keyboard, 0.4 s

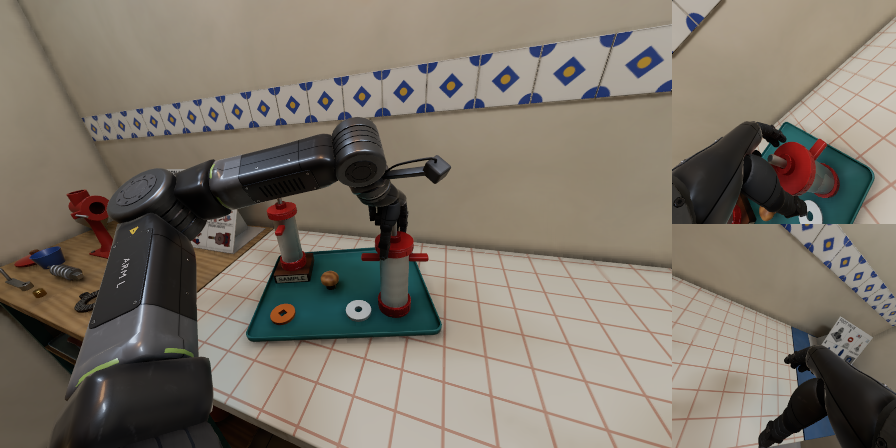R 481 162 62, 0 100 -1, 72 1 69, 96, tips 15 -12 123, 21 106 124, 4 106 125, -13 107 122, -28 104 102. L 85 266 428, 0 100 -1, -47 0 -88, 88, tips 15 5 124, 24 -98 125, 7 -98 125, -10 -40 66, -22 -39 59. Head 47 21. Camera 1302, -5 46 89, 99 11 0

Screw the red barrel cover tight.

R> d1 s1 L> w1 q44
